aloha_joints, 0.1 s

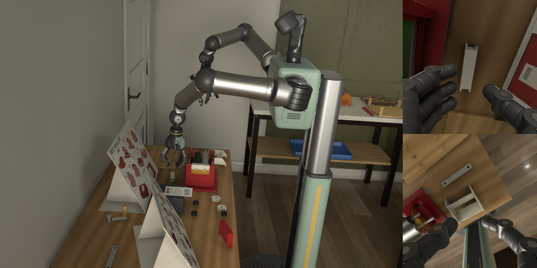R joints 137 55 -128 124 -78 22 -88, 436 -300 305, 0 1 -100, -49 -87 -1, 28, tips 0 -24 145, 23 102 129, 0 22 146, -23 103 129. L joints 99 2 -127 81 -54 11 1, 561 15 81, 6 1 -100, 98 18 6, 30, tips 0 25 145, 23 -23 147, 0 -23 147, -23 -22 147. Torso joints 812. Base. Camera 406 1798 909, 1 -94 -35, -100 -4 6
[1.725, 0.041, -2.222, 1.413, -0.950, 0.188, 0.012, 0.24, 0.000, 0.025, 0.145, 0.023, -0.023, 0.147, 0.000, -0.023, 0.147, -0.023, -0.022, 0.147, 2.385, 0.962, -2.226, 2.161, -1.363, 0.389, -1.537, 0.22, 0.000, -0.024, 0.145, 0.023, 0.102, 0.129, 0.000, 0.022, 0.146, -0.023, 0.103, 0.129, 0.812, 0.000, 0.000, 0.000]

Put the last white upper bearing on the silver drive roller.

[1.673, 0.025, -2.248, 1.378, -0.918, 0.154, -0.058, 0.24, 0.000, 0.024, 0.145, 0.023, -0.023, 0.147, 0.000, -0.023, 0.147, -0.023, -0.023, 0.147, 2.401, 0.966, -2.242, 2.158, -1.364, 0.392, -1.544, 0.22, 0.000, -0.024, 0.145, 0.023, 0.102, 0.129, 0.000, 0.022, 0.147, -0.023, 0.103, 0.129, 0.812, 0.000, 0.000, 0.000]
